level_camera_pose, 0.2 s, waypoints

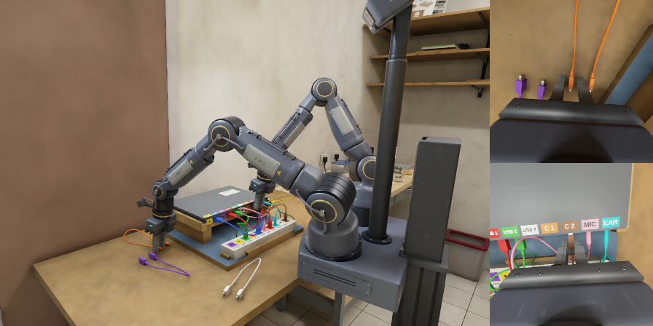R 64 432 1208, -17 97 18, 69 -1 72, 12. L -295 527 1019, -15 99 7, 40 0 92, 24. Base. Camera 543, 0 21 98, 100 -2 0
R516608552483597518569499572012 L426632505485599507540500592024 B500500500

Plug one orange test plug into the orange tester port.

R515608553481597518569500572000 L426632505485599507540500592000
